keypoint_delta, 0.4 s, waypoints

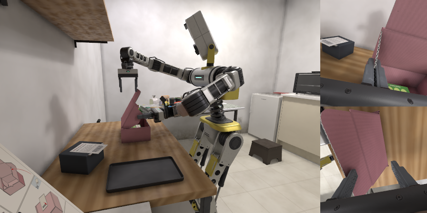R -185 83 913, 0 100 0, -97 0 -24, 75. L -111 215 800, -96 8 -25, -25 -1 97, 2. Base. Camera 1202, 0 20 98, 100 0 0

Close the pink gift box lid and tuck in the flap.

R520521506 L500500500501501495499501504 B500500500
